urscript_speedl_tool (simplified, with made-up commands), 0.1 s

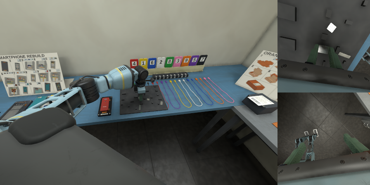R 459 239 -44, 0 100 0, 88 0 -48, 110. L 12 530 515, 0 100 0, 13 0 -99, 29. Base. Head 29 43. Camera 1381, 0 68 73, 100 0 0

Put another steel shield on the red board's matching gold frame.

right: speedl(in_tool([0.000, 0.000, 0.000, 0.00, 0.00, 0.00]), a=5)
right: rq_move(0)
left: speedl(in_tool([-0.168, -0.032, -0.061, 0.01, 0.00, -0.66]), a=5)
left: rq_move(196)
set_base([0.000, 0.000, 0.00])
set_head([0.00, 0.00])
